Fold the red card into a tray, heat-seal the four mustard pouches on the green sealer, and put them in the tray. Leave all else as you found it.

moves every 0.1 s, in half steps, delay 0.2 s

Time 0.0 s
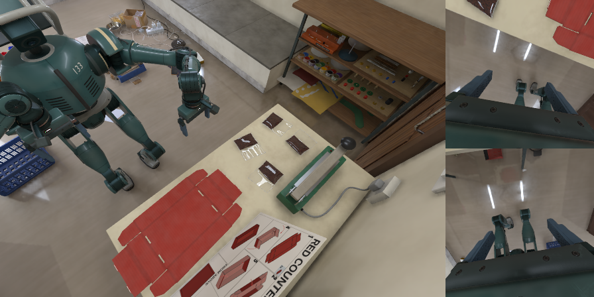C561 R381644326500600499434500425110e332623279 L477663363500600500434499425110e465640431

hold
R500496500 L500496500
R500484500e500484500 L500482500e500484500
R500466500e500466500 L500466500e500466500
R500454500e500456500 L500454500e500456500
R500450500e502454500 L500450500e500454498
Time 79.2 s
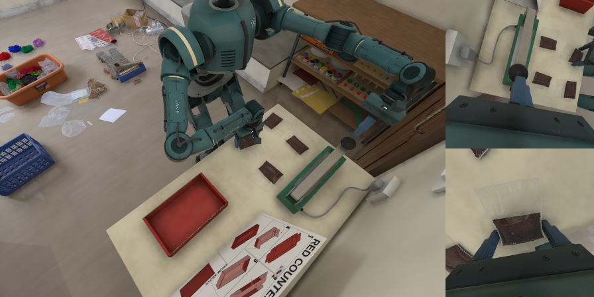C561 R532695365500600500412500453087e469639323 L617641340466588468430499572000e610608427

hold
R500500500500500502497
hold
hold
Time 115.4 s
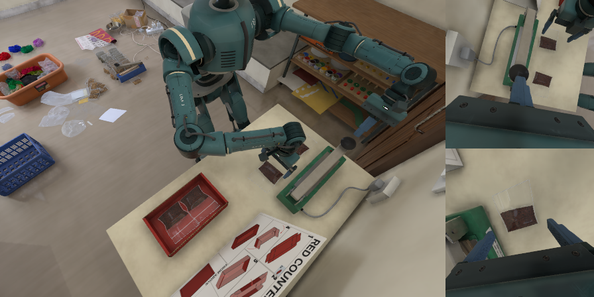C561 R555677328500600500436500577109e480626322 L617641340465588469431498572000e609608425

R504550501500490500500
R503558503500492500500
R502552502500494500500
R500542502e501514504
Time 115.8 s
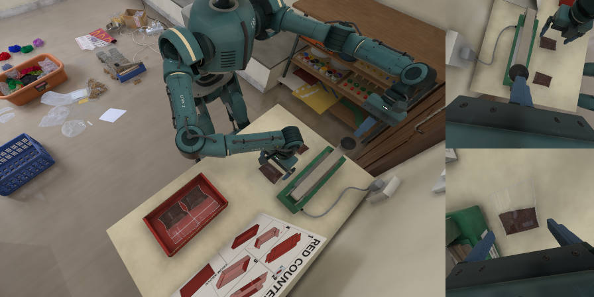C561 R556684328500600500432500573109e480629322 L617641340465588469431498572000e609608425

R500530500e502506502
R500522500
R500512500
hold
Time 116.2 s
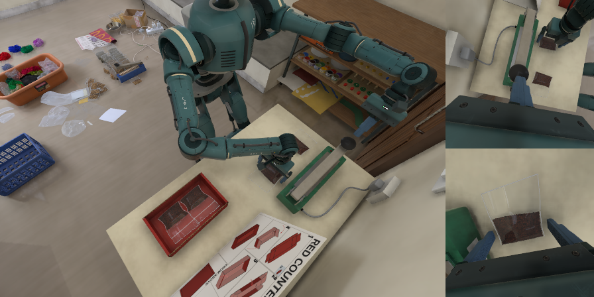C561 R556694328500600500430500571109e481632323 L617641340465588469431498572000e609608426

hold
R500504500500500500489
hold
hold
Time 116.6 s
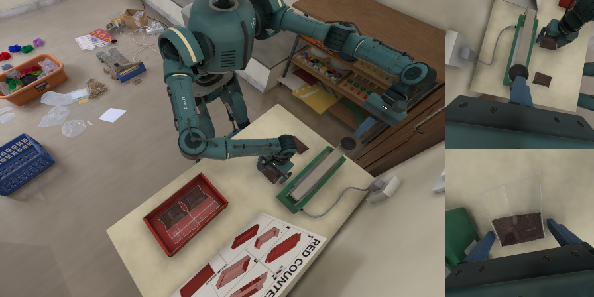C561 R556695328501600500430501571109e481633323 L617641340465588469431498572000e609608426

hold
R498502500502500502489
hold
hold
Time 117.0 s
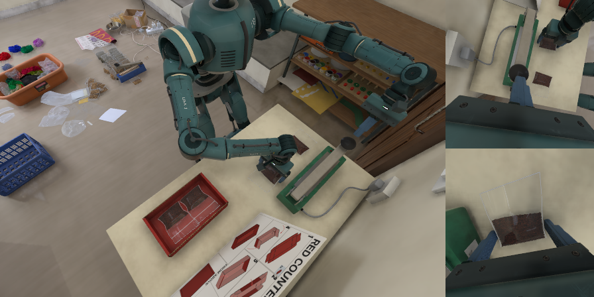C561 R556695328501600499430501571098e481633323 L617641340465588469431498572000e609608426

R498504502500500500497
hold
hold
R498502502502500502490
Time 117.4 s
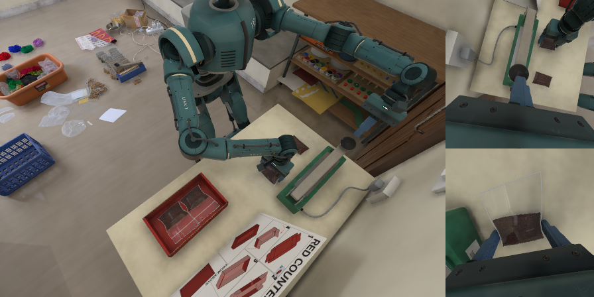C561 R556695328501600499430501572086e481633323 L617641340465588469431498572000e609608426

R498502502502500502490
hold
hold
hold
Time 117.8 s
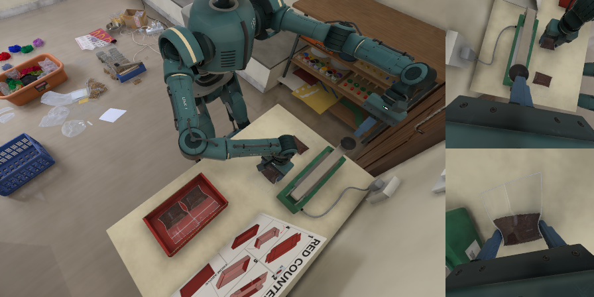C561 R556695328500600500430501572077e481633323 L617641340465588469431498572000e609608426

R500496502500500502500
R500488502497500503500
R500474500494500507500
R500466500492498509500
R500476500
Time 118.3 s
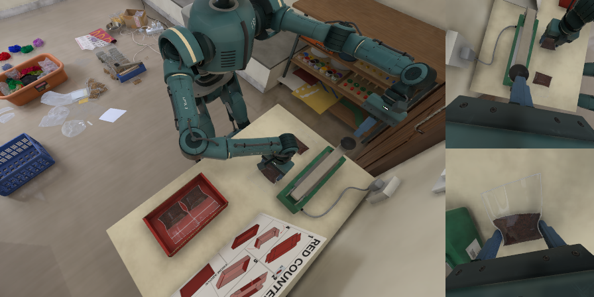C561 R556694328499600499430500572076e481633323 L617641340465588469431498572000e609608426

hold
hold
hold
hold
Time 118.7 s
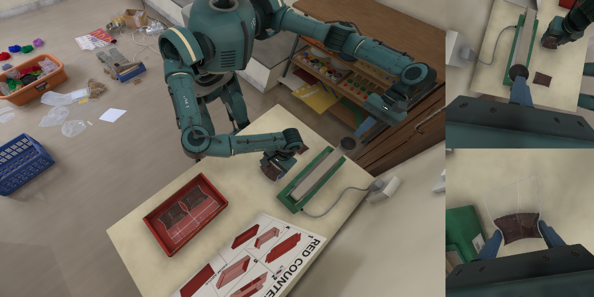C561 R556689328495600495430500571076e483630323 L617641340465588469431498572000e609608426

hold
R502482500497500503500
R503464503492498507500
R508454510490486508500
R515454515490472510500
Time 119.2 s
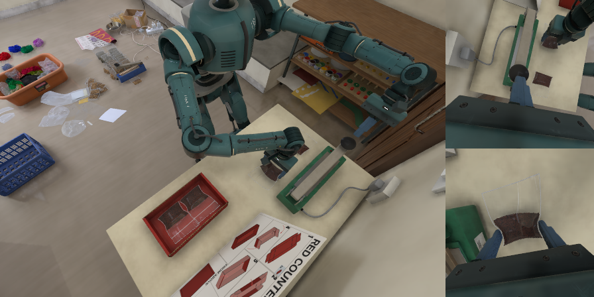C561 R556687328494600494430500571076e484629323 L617641340465588469431498572000e609608426

R522466523492460507500
R525480528497454503500e523478505
R525490528500452502500
R527494528500454500500
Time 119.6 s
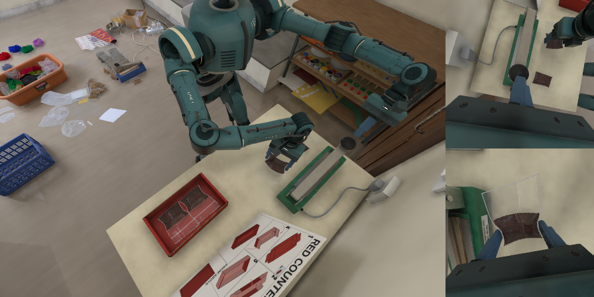C561 R560679333491599485415500553076e490625324 L617641340465588469431498572000e609608426

R527498528500454498500
R525498528502452500500
R525498528502452500500
R527496528500454500500
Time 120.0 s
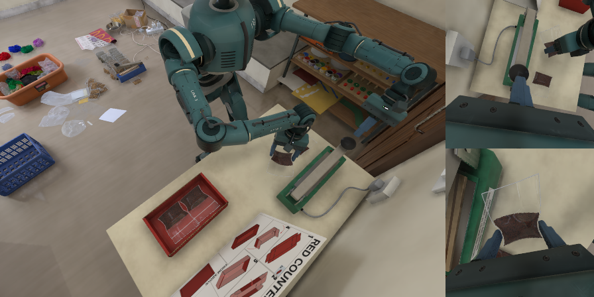C561 R565677339497598483402500520076e494622326 L617641340465588469431498572000e609608425

R527496528500454500500
R527496528500452498500
R525498526500452498500e515494507
R525498528500454500500e515488507
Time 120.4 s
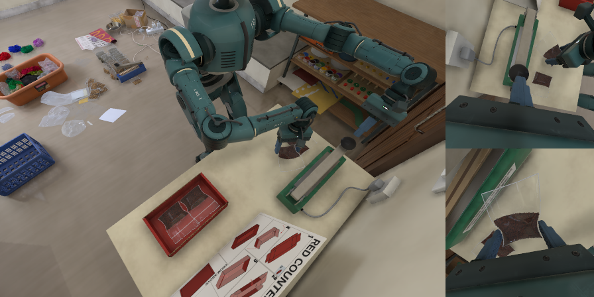C561 R571677345503598483401500484076e498622327 L617641340465588469431498572000e609608425

R525498528500454500500
R525496526502454500500
R524496523502458500500
R520496521500466498500
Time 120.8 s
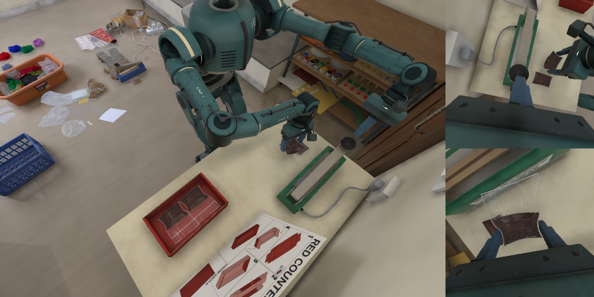C561 R576676351509598485413500451076e502621329 L617641340465588469431498572000e609608425

R512498513500480498500
hold
hold
hold
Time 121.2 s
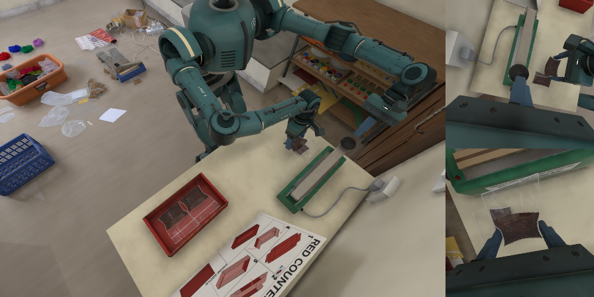C561 R580676354512598487425500434076e504621331 L617641340465588469431498572000e609608426

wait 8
R511502486502500502500 L493502492
R522504472503502505500 L486506487
R531506462507504506500 L479508481
R534508454507504506500 L478508479
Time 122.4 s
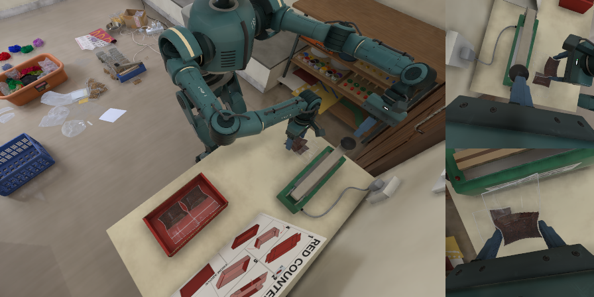C561 R581676353511599488425500434076e504621331 L617641339465588469431498572000e609608425

R531506451505502503500 L479508481
R525504452 L483506486
R517504457 L491502492
R513504468
